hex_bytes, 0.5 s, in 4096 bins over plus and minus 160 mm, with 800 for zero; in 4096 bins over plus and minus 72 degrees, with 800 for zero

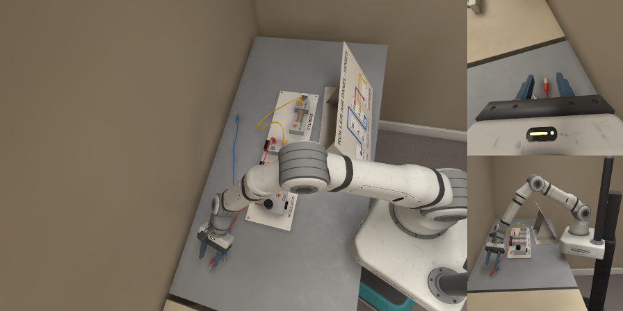R -281 1015 100, -39 66 -64, -86 -2 51, 46. Base. Camera 1940, -17 89 42, 98 19 0

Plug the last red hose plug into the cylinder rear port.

7107FE9047FF80C801955800800800
